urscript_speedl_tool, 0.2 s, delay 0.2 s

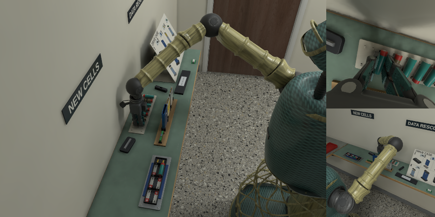R -152 1102 1136, 1 100 0, 20 0 98, 17. Base. Camera 1981, -1 67 75, 100 2 0

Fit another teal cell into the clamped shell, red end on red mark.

speedl(in_tool([-0.013, -0.023, -0.120, -0.01, 0.04, -0.13]), a=5)
rq_move(236)
set_base([0.000, 0.000, 0.00])
